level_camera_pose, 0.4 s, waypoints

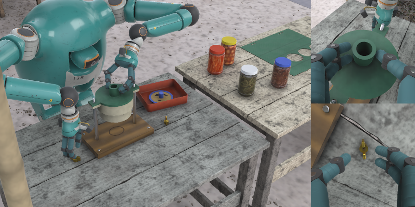R -288 1056 1177, -1 100 0, -27 0 -96, 40, tips 0 -29 145, 12 28 147, -12 28 147. L -141 879 1328, -34 57 -74, -91 0 42, 40, tips 0 30 146, 12 -28 147, -12 -26 147. Base. Camera 1110, 1 58 81, 100 -1 0
R428764544499600500473500404040t500500500i500500500m500500500 L465720582466557426409500542040t500500500i500500500m500500500 B500500500

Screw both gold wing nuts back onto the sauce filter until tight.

L465719583466557426409500542044t500501500i500498500m500496500
